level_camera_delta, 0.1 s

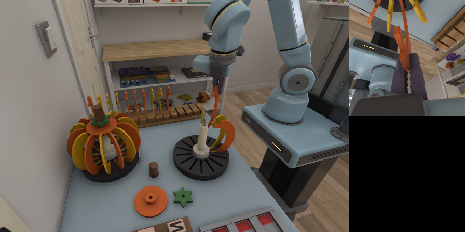R 132 242 501, 7 99 13, -86 0 51, 4. Camera 1311, 0 56 83, 100 -1 0

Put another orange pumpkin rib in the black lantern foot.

R499552500500500500496
